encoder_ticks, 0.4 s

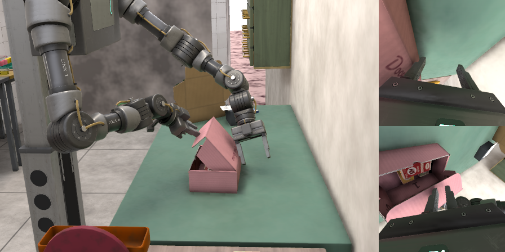R joints 10 23 -59 110 -5 -41 61, 412 18 172, 53 62 -57, -40 78 48, 18. L joints 49 5 -69 38 -40 -5 1, 618 11 77, 24 -55 -80, 95 -2 31, 76. Torso joints 923. Base. Camera 625 -1441 654, -15 94 -30, 99 14 -4
2161,2307,1377,3294,1993,1585,2745,18,2603,2109,1268,2485,1599,1995,2060,76,923,0,0,2048

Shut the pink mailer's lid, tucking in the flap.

2139,2299,1365,3224,2053,1675,2667,18,2604,2107,1268,2482,1598,1996,2059,76,923,0,0,2048
